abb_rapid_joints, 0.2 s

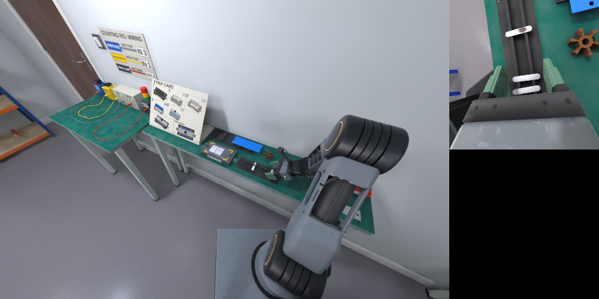R joints 30 31 124 68 52 33, 447 -64 37, 36 63 -69, 87 -49 0, 64. Torso joints 441. Base. Camera 19 167 667, 67 1 -74, 1 -100 0
MoveAbsJ [29.9,30.9,123.8,67.7,51.9,33.0], vmax, fine, tool0;
g_MoveTo 64.5;
Set_torso [440.8];
Set_base [0.0,0.0,0.0];

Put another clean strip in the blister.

MoveAbsJ [29.9,31.6,123.5,67.7,51.9,32.3], vmax, fine, tool0;
g_MoveTo 52.5;
